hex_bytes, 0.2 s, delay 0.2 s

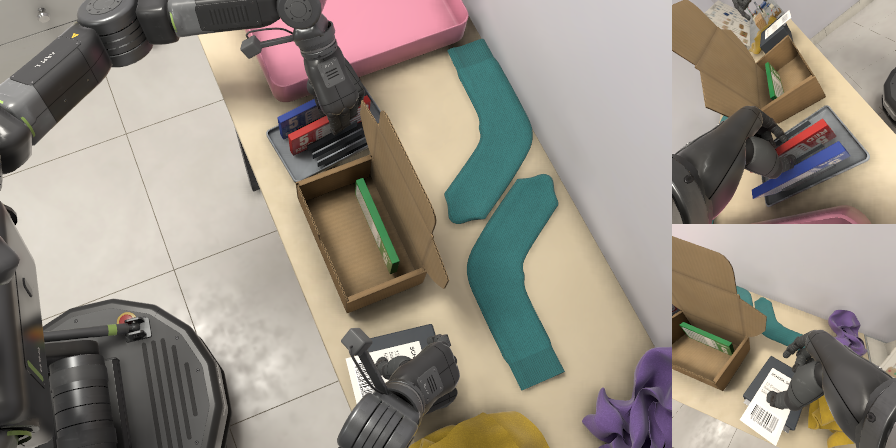R 102 1048 199, -18 91 36, 92 2 40, 40, tips 15 9 125, 15 85 125, 6 43 75, -10 40 66, -21 39 60. L -12 1147 618, 0 100 0, -49 0 87, 10, tips 15 -29 125, 15 -65 125, 6 -43 74, -10 -40 66, -21 -40 59. Base. Camera 1206, 0 94 35, 100 0 0

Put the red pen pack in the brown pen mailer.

800800800800800800957800800800800800800800800800800800800800800800800800800800800800FF88017DB80180181F801800800800800800800800800800800800800
